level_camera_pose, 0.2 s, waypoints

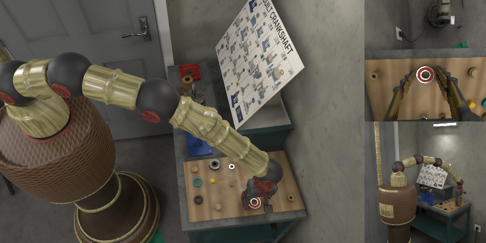R 206 1066 350, -1 100 0, -99 -1 -11, 63. Base. Camera 1096, -6 82 57, 100 7 0
R552766338499600500401499489063 B500500500

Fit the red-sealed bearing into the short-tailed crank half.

R552766338499600500401499489047
